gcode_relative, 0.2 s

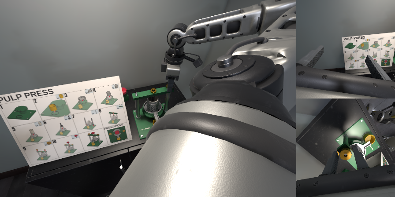R 226 -466 199, 0 0 -100, -40 92 0, 40. L 425 150 423, 69 -61 -39, -72 -63 -30, 110. Base. Head -57 47. Camera 83 -67 556, 37 -57 -73, -84 -54 0

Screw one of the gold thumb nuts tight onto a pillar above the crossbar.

T1 G91 G1 X0.0 Y0.0 Z0.0 A0.0 B0.0 C11.0 S39.5
